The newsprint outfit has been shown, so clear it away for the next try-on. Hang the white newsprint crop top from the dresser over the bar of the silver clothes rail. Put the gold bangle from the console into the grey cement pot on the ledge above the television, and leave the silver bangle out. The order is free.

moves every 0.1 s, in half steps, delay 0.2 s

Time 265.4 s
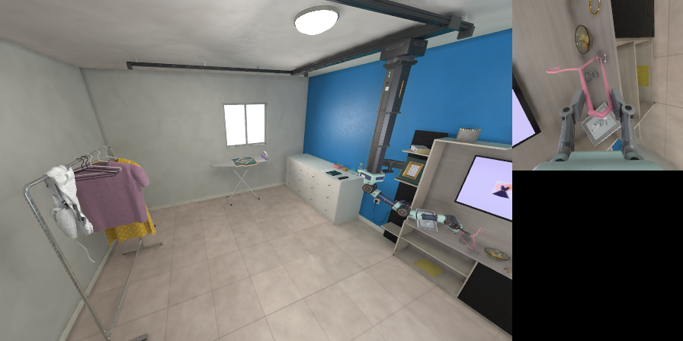C520 R949775562574566510434575491044e859751615

hold
hold
R506498500
R510492501
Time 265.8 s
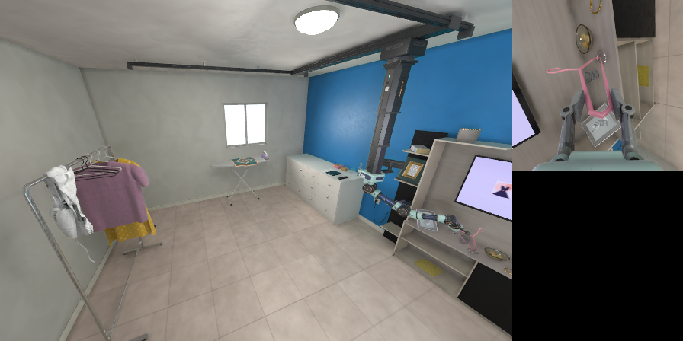C520 R949775562574566510434575491044e859752615

R507484501500500503500
R501476501
R494462500
R492454500500504497500
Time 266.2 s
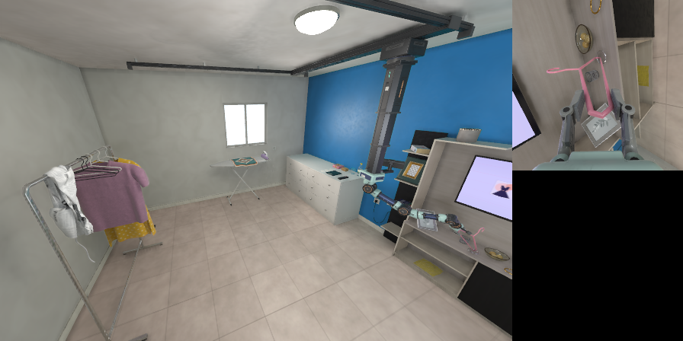C520 R950773562573568510433574491044e860749615

R496468504500514497500
R502490513500526497500
R509502519500532497500
R515506519500532497500
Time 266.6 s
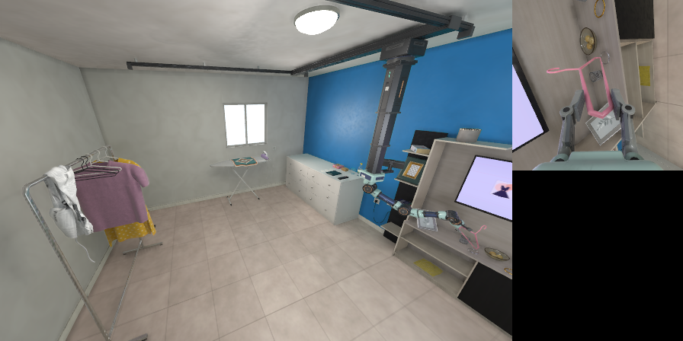C520 R949766563574567504433574496044e860755617

R522504515500534497500
R526504516500536497500
R532506516500536497500
R539506514498534496500
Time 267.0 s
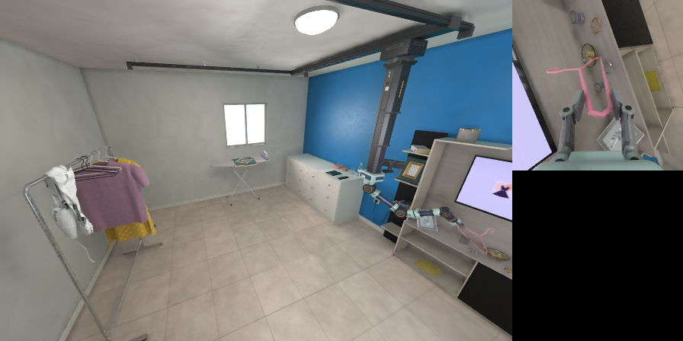C520 R953767567573566484435575513044e862763626

R544504511498534496500
R548504510500534497500
R553504508500534497500
R558504505499534499500
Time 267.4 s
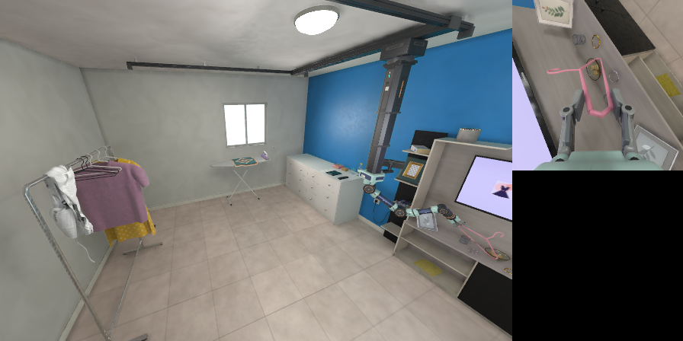C520 R961768570567565464442576530044e869763633

R562504501499532499500
R561502499497530497500
R548502498499524499500
R534502499500516497500
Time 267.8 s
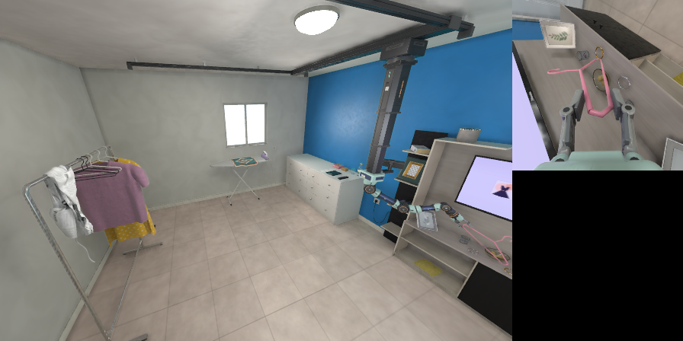C520 R974769570556564447453577543044e879751638

R517500499
hold
hold
hold
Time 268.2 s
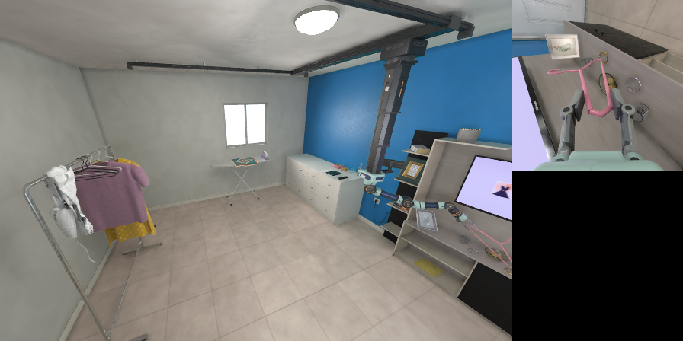C520 R980770570551563442458578547044e883742639

hold
hold
R501510499499500501500
R504522498499502501500
R504528498
